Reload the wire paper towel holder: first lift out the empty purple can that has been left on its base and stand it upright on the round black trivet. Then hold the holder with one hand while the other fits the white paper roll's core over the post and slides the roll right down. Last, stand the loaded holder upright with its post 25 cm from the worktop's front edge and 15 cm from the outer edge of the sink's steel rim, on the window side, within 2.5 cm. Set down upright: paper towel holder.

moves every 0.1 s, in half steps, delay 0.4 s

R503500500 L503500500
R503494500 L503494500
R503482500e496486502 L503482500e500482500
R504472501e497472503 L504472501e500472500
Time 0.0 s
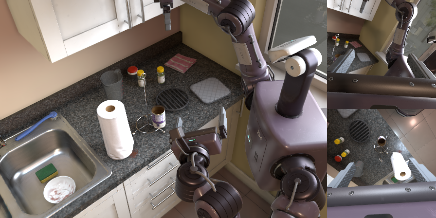C544 R495658538500600500506500400110e550624480 L516652403517507598591460487110e540712311

R504474501e496472504 L504474501e501474499
R504488501e494488503 L504488501
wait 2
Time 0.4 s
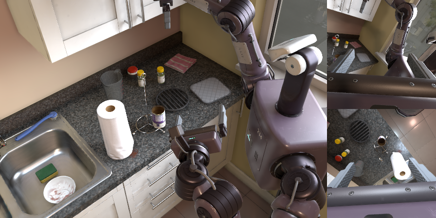C544 R495656538500600500506500400110e550623480 L516649403517507598591460487110e540711311

hold
hold
R504504504498492496476 L502518513499498501460
R507508510500484492500 L497540527496496504460
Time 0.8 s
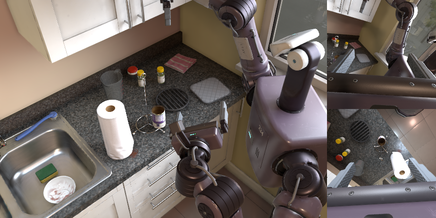C544 R495653539500600500506500400110e550619480 L516647403517507598591460487110e541707311

R505514515500478486500 L490562540493494504460
R502518518499472483500 L483578550492492503500
R503520520498470482500 L482584554492490506500
R505520521498470482500 L485586554490490507460
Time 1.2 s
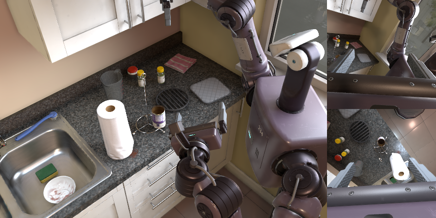C544 R495654539503600500511499401110e550619480 L516650405516508598591461488110e541708311

R505520521498468482500 L486586553490490505460
R506520520501468482500 L486584553492490506465
R506522520501468482500 L483586553490490507500
R506524520499468483500 L483586553490490505500
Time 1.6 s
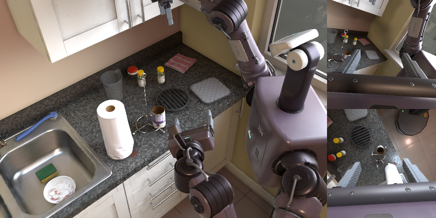C544 R495658543516599501531496405086e544621480 L511667416510514598593464496078e543713312

R505528521501468484500 L483586553492490506500e489530526
R504534523501466487500 L483584553492490506500
R505544524503464491500 L485584551490490505500
R508552524504464493500 L485586551489490506500
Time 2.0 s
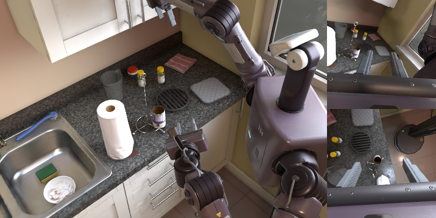C544 R496663548529595506553489416086e539624480 L507686428502522598595468506036e544718313

R508556521504464496500 L485586551490490507500
R505558521504464496500 L483584550492490506500
R506564522504464498500 L483584550492490506500
R506570522504464501500 L482584551492490506500
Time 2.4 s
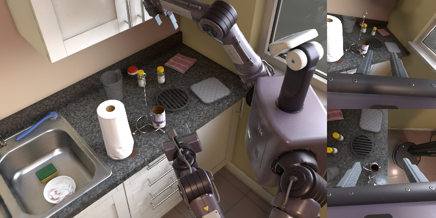C544 R496674554535592517574484435086e538625479 L502708442493529595595473516036e541726321

R506574522504464504500e516490501 L482586551492490506500
R506578520504464507500e507496490 L482584551492490506500
R506580517506466508500e497502486 L483584550492490506500
R505580515506466508500e485510483 L482584549492490506500
